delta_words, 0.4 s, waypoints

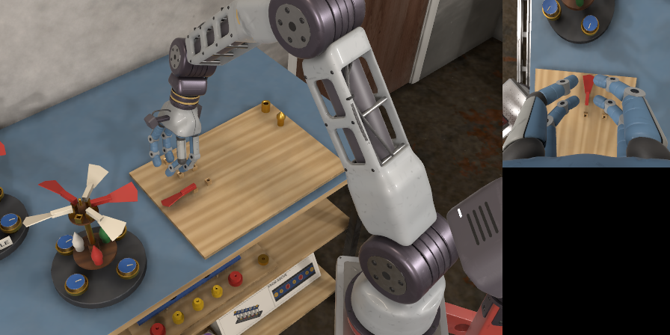R -172 957 916, -24 94 -24, -71 0 71, 22, tips 19 -19 147, 18 19 147, -18 19 146, -18 -20 146. Camera 1906, 0 73 69, 100 0 0

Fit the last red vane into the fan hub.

R right 24 down 55 away 27 tipaway 1 cw 6 tipright 1 open 1t500499500i500500500m500500500r500500500
